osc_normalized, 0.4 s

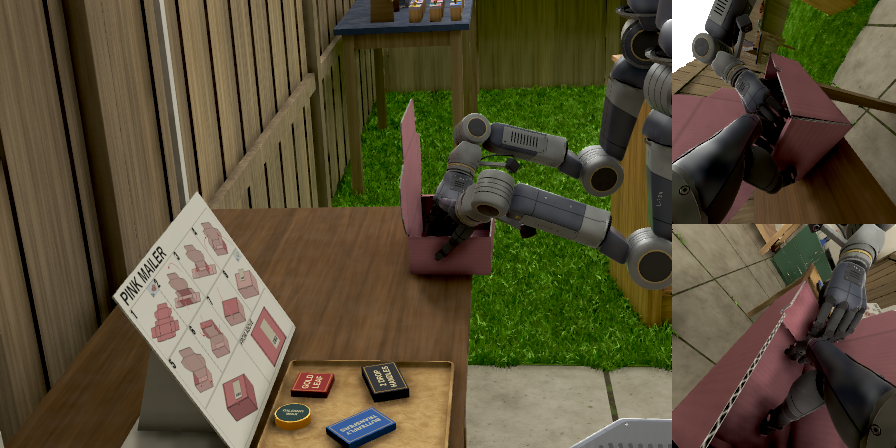R 488 -44 794, 31 2 -95, 0 100 2, 96, tips 15 -13 123, 21 107 123, 4 107 125, -13 107 122, -28 104 102. L 496 88 829, 57 -12 -81, 3 99 -13, 33, tips 14 -25 124, 20 -74 125, 4 -73 125, -12 -72 122, -27 -74 109. Base. Camera 391 1927 1595, 15 -92 -36, -99 -14 -7

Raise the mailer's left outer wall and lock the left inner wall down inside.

[0.000, 0.000, 0.000, 0.000, 0.000, 0.000, -0.87, 0.000, 0.000, 0.000, 0.000, 0.000, 0.000, 0.000, 0.000, 0.000, 0.000, 0.000, 0.000, 0.000, 0.000, 0.000, 0.003, 0.015, -0.013, 0.033, -0.016, 0.000, 0.79, 0.011, -0.042, -0.014, 0.001, 0.029, -0.005, 0.000, 0.027, -0.003, 0.000, 0.013, 0.000, 0.000, 0.007, 0.000, 0.000, 0.000, 0.000]
